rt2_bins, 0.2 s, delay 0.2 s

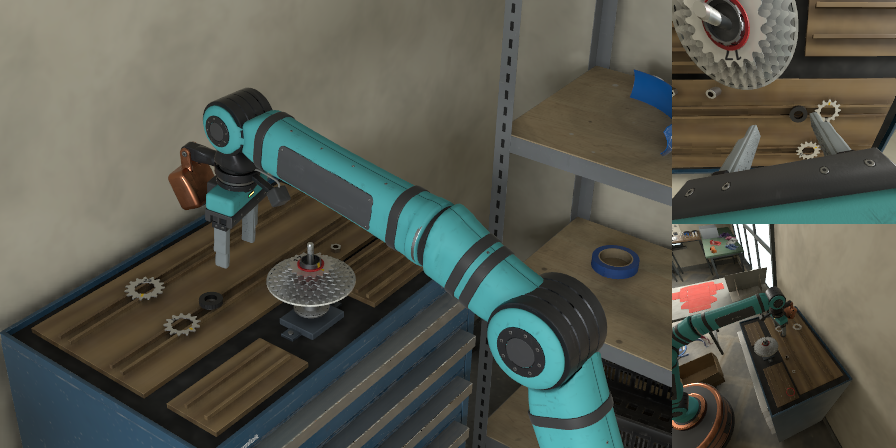R 766 -339 125, 9 -2 -100, 19 98 0, 70. Camera 216 1048 1073, 23 -82 -52, -96 -26 -1

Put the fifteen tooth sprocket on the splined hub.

0 156 129 118 129 123 154 92
